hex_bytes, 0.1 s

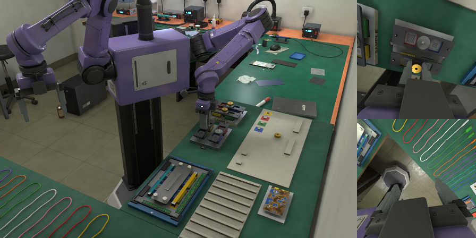R -394 473 804, 0 100 0, -88 0 -47, 94. L 101 705 1092, 0 100 0, -41 0 -91, 24. Base. Camera 1563, 0 53 85, 100 1 0

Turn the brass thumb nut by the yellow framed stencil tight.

80080080080080080000080080080080180086AD3B800800800
